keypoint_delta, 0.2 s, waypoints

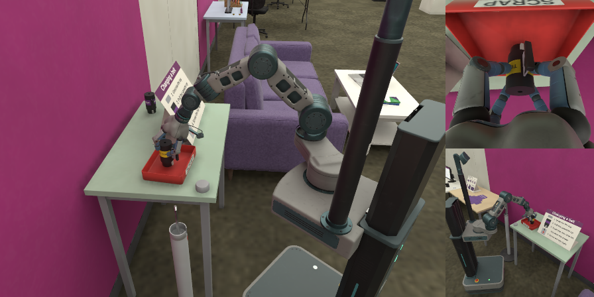R -235 734 1088, -47 88 8, -75 -35 -56, 51, tips 0 -35 155, 35 0 156, 0 36 156, -35 0 156. Base. Camera 833, 0 56 83, 100 0 0

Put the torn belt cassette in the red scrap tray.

R500506500489495492511505508t500523490i459503476m500457475r542503475 B500500500
